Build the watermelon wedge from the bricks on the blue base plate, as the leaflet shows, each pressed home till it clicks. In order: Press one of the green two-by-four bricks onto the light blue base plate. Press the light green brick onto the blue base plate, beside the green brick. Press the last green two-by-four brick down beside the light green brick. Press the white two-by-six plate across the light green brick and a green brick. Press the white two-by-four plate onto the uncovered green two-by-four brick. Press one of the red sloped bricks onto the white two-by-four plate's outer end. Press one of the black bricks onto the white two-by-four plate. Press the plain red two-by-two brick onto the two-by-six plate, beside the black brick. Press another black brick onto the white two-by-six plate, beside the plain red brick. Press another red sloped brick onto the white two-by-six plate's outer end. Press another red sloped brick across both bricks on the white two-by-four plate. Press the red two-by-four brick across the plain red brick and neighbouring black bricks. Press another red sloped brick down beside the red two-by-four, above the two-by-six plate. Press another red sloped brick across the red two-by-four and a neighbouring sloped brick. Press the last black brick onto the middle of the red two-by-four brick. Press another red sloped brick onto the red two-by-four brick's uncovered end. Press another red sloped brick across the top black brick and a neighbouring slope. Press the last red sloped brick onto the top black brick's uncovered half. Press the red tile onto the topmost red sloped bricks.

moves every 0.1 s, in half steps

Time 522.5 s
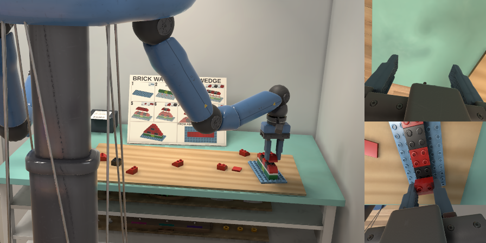C518 R588673671500600499599500512030e524622625 L376668698500600500600500504094e375632621

R498508499
R498510499
R500510500
R500508500
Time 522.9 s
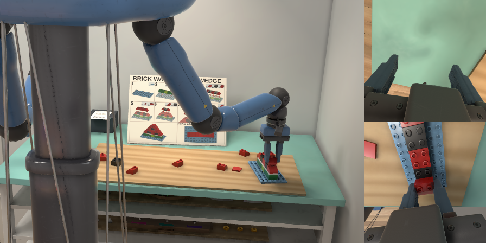C518 R588675671500600499599500512030e524622625 L376668698500600500600500504094e375632621

R500506500
R500506500
R500508500
R500510500
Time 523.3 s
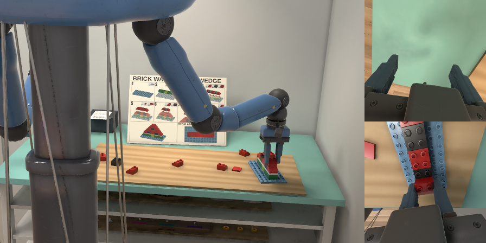C518 R588676671500600499599500512030e524622625 L376668698500600500600500504094e375632621

R500516500
R500522500
R500524500
hold
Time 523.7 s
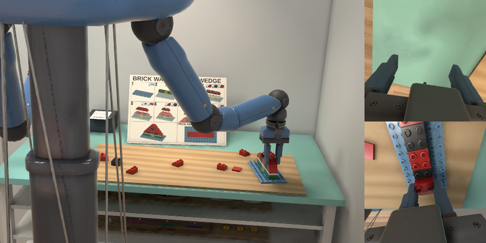C518 R588677671500600499599500512030e524622625 L376668698500600500600500504094e375632621

hold
R500516500
R500512500
R500506500
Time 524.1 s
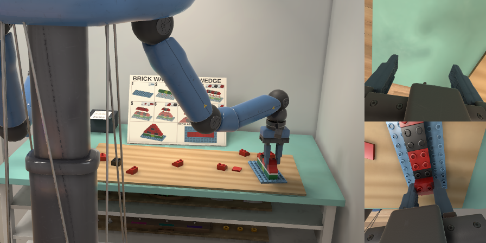C518 R588677671500600499599500512030e524622625 L376668698500600500600500504094e375632621

R500504500
R500502500
hold
hold
R498502499502500501523
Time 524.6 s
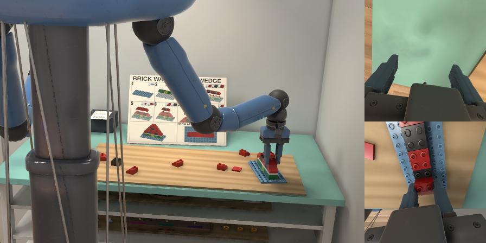C518 R588677671500600499599500512030e523622625 L376668698500600500600500504094e375632622

hold
hold
R500502500
R500500500500500500500
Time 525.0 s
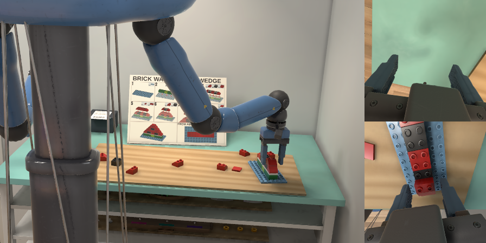C518 R588677671500600500599500512053e523622625 L376668698500600500600500504094e375632622

hold
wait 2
R500486500
R501474498
R501468498
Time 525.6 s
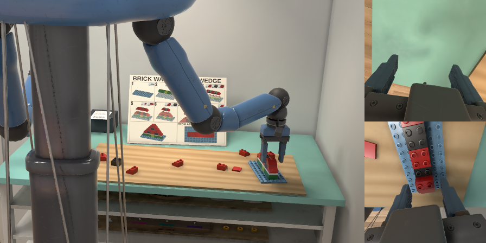C518 R588674671500600500599500512053e523622625 L376668698500600500600500504094e375632621

R500470500
R500470500
R500472500
R500482500
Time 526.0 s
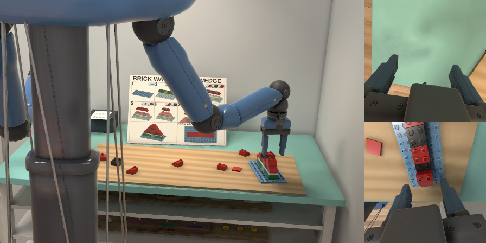C518 R588668671500600500599500512053e524622625 L376668698500600500600500504094e375632621

hold
hold
hold
B500498500
B499490500
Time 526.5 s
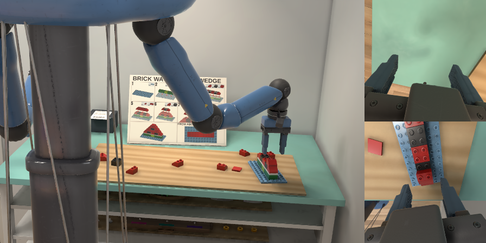C518 R588667671500600500599500512053e524622625 L376668698500600500600500504094e375632622

B497479500
B496469501
B496462501
B495457500
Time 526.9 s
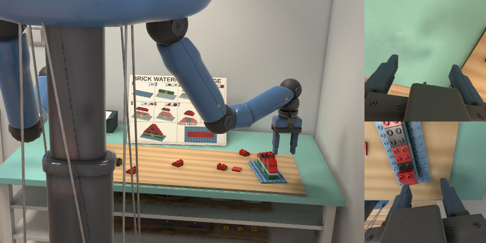C518 R600667670500600500599500512053e537622624 L388668697500600500600500504094e388632620

B494456500
B494457501
B495461501
B496468501
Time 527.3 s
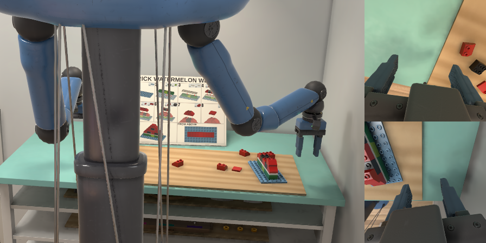C518 R620667669500600500599500512053e556622623 L408668695500600500600500504094e407632619

B498477500
B499487500
hold
hold
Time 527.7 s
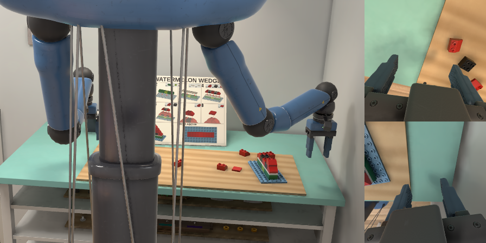C518 R627668669499600500599501512053e563622622 L415668695499600500600501504094e414632618

hold
hold
hold
hold
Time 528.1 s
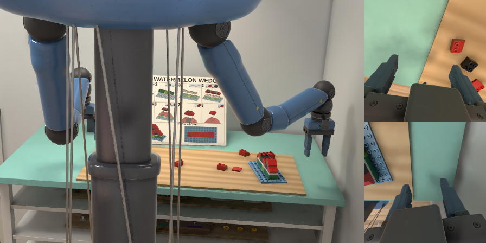C518 R626667669500600500599500512053e562622622 L414668695500600500600500504094e413632618

hold
hold
hold
R489498512500510500500
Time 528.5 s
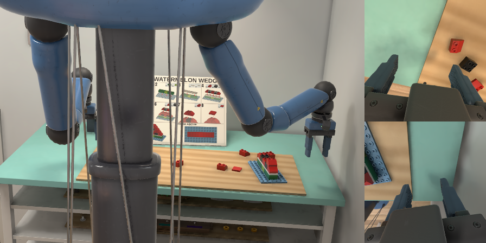C518 R626667669500600500599500512053e563622622 L414668695500600500600500504094e414632618

R481500528500522500500
R472502544500532500500
R463502558500542500500
R449506573500554500500
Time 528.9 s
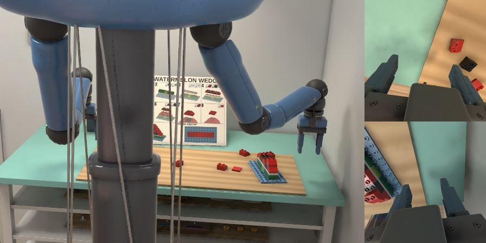C518 R620667678500600500599500488053e560621626 L414668695500600500600500504094e414632618

R440510583500564500500
R438516589500568500500
R439524590502568501500
R439530590502568501500
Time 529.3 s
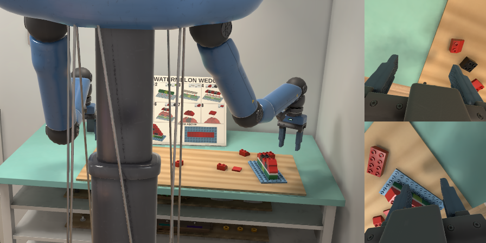C518 R606671697500600499581500441053e556618636 L414668695500600500600500504094e414632618

R442532587500566500500
R448530577501558498500
R457524564503548500500
R467518546502536501500
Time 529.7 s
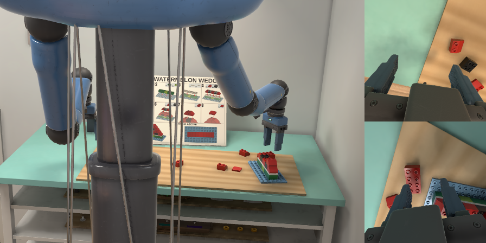C518 R595678715500600499548500412053e554612646 L414668695500600500600500504094e414632618

R478512531502526501500
R490506518
R499502504501504498500
hold
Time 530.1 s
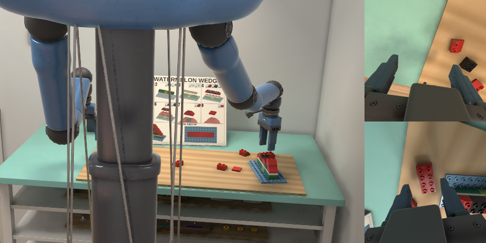C518 R592680719500600500537500407053e553609650 L414668695500600500600500504094e414632618

hold
R500498500
hold
R500498500500498500493
R501500498
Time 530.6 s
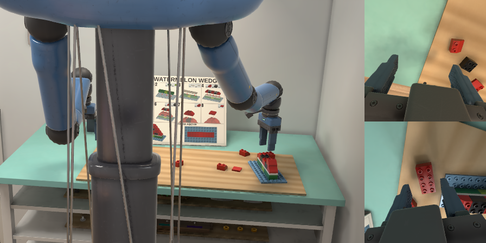C518 R592680719500600500537500407053e553609650 L414668695500600500600500504094e414632618

R501502498
R500508497
R498514499
R498522499
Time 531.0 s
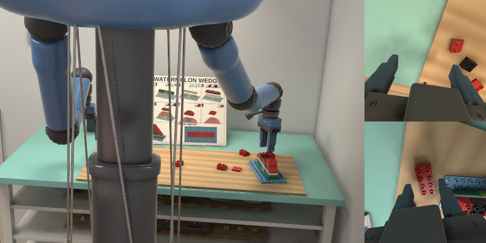C518 R592682719500600500537500407046e553609650 L414668695500600500600500504094e414632618

R501524498
R501526498
R498524499
R498518499
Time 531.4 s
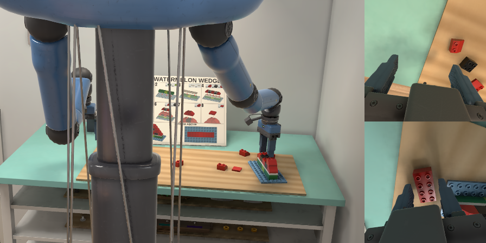C518 R592688718500600500537500407046e554607651 L414668695500600500600500504094e414632618

R500510500
R500504500
R500502500
hold
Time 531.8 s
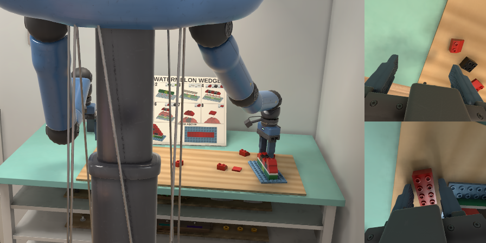C518 R592689718500600500537500407046e554607652 L414668695500600500600500504094e414632618

hold
R500498500500500500460
R500498500500500500460
R500500500500500500460
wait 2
R501498498500500500463
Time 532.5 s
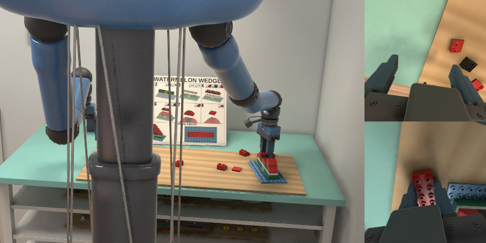C518 R592689719500600500537500407031e554606652 L414668695500600500600500504094e414632618

hold
hold
hold
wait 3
R500486500
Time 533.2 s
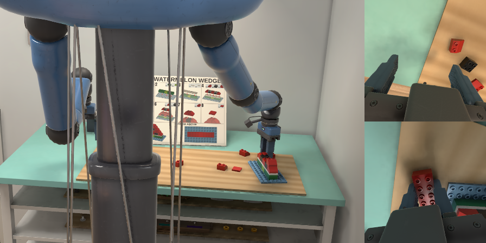C518 R592689718500600500537500407030e554607652 L414668695500600500600500504094e414632618

R500470500
R498452496500496500500
R497440492500492500500
R497436482499482502500
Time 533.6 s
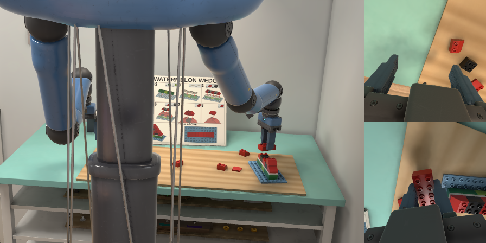C518 R591678717500600500542500409030e552611648 L414668695500600500600500504094e414632618

R497436470499470502500
R495446458500456500500
R491460447500442500500
R489478437499432502500
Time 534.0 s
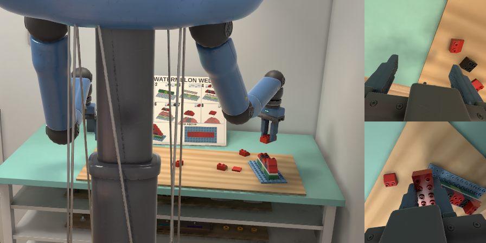C518 R590667707500600501572501431030e550618640 L414668695500600500600500504094e414632618

R490492430497424500500
R491502425498420499500
R490506427500422500500
R489508437499432502500
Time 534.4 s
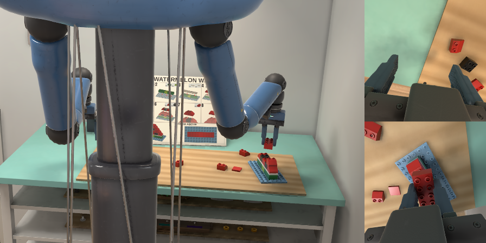C518 R588667691500600501598500483030e545627628 L414668695500600500600500504094e414632618

R491508450497444500500
R495508461498458499500
R495508472500470500500
R498506487500484500500
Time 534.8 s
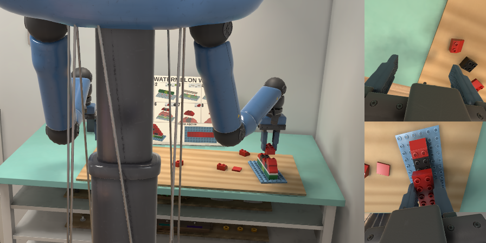C518 R586669684500600500599500512030e542630621 L414668695500600500600500504094e414632618

R500502497
hold
R500498500
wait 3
R500504500
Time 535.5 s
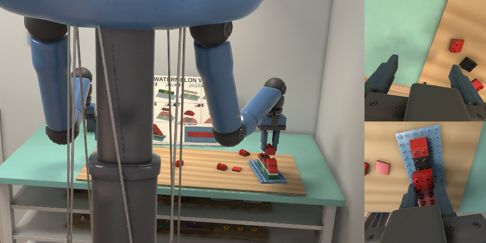C518 R587669684500600500599500512030e542630621 L414668695500600500600500504094e414632618

R498510499
R498514499
R500514500
R501514498
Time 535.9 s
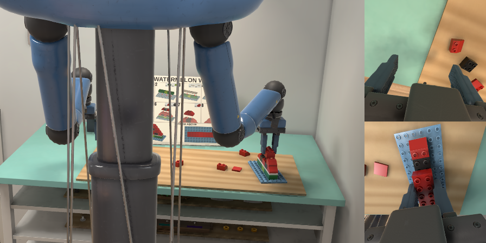C518 R587672684500600500599500512030e541631620 L414668695500600500600500504094e414632618

R501516496
R500514497
R498512499
R498510499
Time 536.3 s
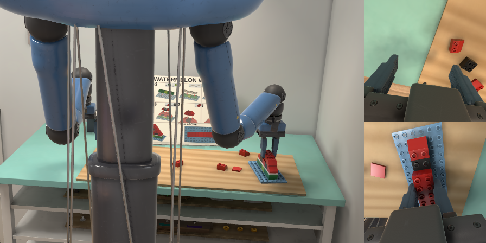C518 R587675683500600500599500512030e541631619 L414668695500600500600500504094e414632618

R500510500
R500514500
R500520500
R500526500
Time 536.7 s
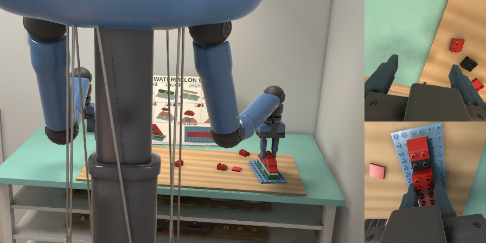C518 R587676683501600501599499512030e541631619 L414668694500600500600500504094e414632618

R500532500
R500528500
R500526500499500502500
R500520500
R500514500
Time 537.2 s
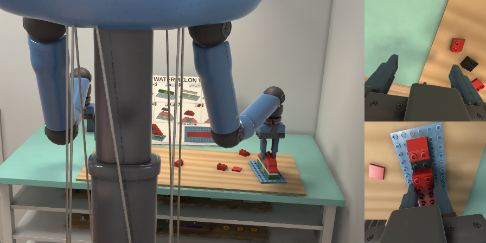C518 R587677683501600500599499512030e541631619 L414668694500600500600500504094e414632618

R500508500
R500502500
hold
hold
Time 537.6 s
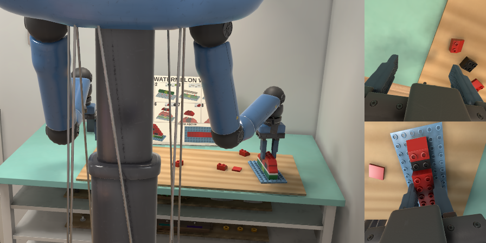C518 R587677683500600500599499512030e540631619 L414668695500600500600500504094e414632618

hold
R500500500499500502523
hold
hold
hold
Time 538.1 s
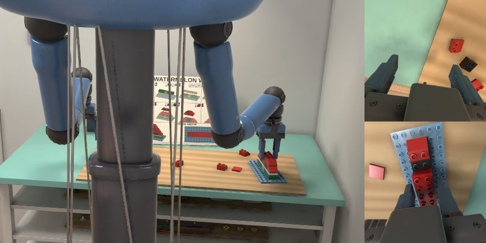C518 R587677683500600500599500512049e540631619 L414668695500600500600500504094e414632618

R500500500
hold
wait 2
R500486500
R500472500
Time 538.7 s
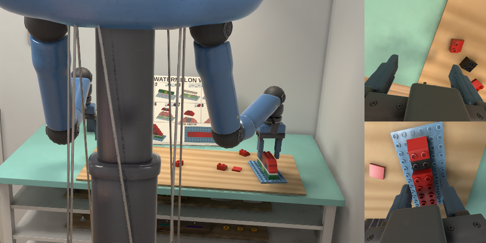C518 R587676683500600500599500512053e541631619 L414668695500600500600500504094e414632618

R500468500
R500468500500502500500
R496468510500508500500
R490470523500516500500
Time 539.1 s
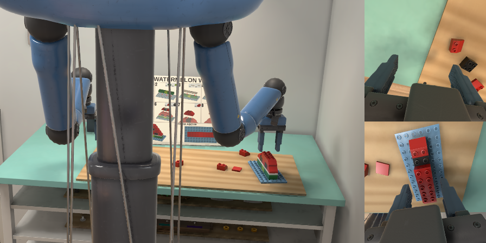C518 R586669684500600500600500509053e542630621 L414668695500600500600500504094e414632618

R486480541500526500500
R481494558499536502500
R474502575499548502500
R469510590500558500500
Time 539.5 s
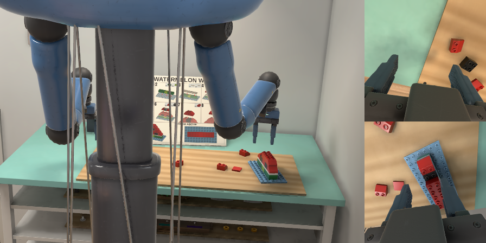C518 R582666697500600499598500482053e543626630 L414668695500600500600500504094e414632618

R465524597501564498500
R465536597501564498500
R470540585502558501500
R475540574502548501500
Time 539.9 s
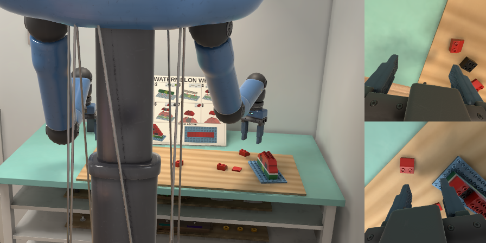C518 R574674717500600499579500439053e543618644 L414668695500600500600500504094e414632618

R481536555503536500500
R488528538503526500500
R494516519
hold
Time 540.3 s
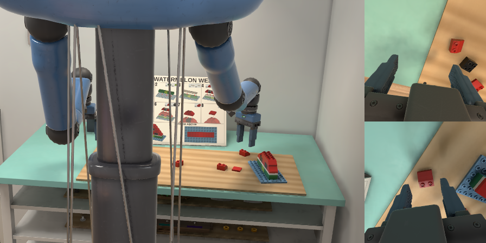C518 R571680727499600500565500424053e544611652 L414668695500600500600500504094e414632618

hold
R501500498500500500500
hold
hold
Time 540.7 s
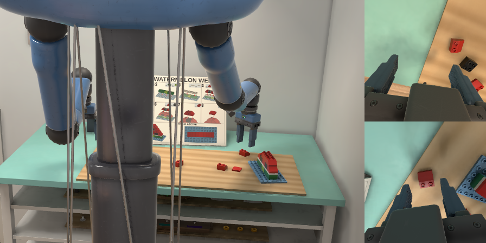C518 R571680726500600500565500424053e544611652 L414668695500600500600500504094e414632618

R500508497
R500516497
R500522497
R500524500
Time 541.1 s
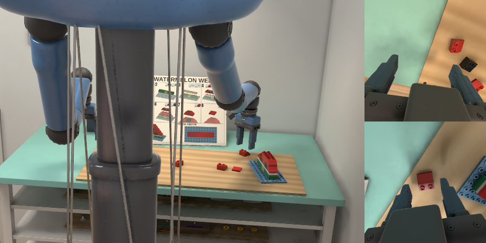C518 R571683726499600500565500424053e544611653 L414668695500600500600500504094e414632618

R500526500
R500526500
R500520500
R500512500
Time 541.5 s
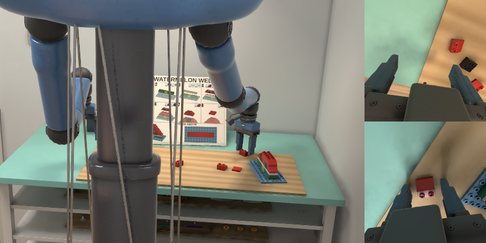C518 R571689726499600500565500424053e544609654 L414668695500600500600500504094e414632618

hold
hold
R500500500500500500460
R500500500500500500460
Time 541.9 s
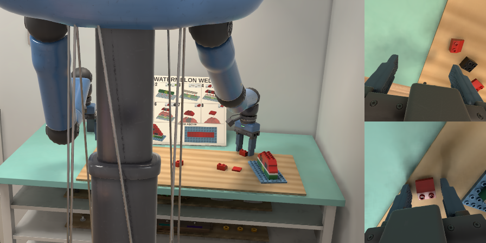C518 R571689726499600500565500424053e545608654 L414668695500600500600500504094e414632618

R500500500500500500460
R500500497500500500460
R500498497500500500465
hold
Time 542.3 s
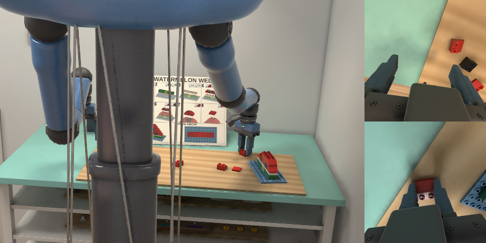C518 R571689726499600500565500424030e544609654 L414668695500600500600500504094e414632618

hold
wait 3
R502488494500494500500
R506472487500488500500
R511458475500478500500
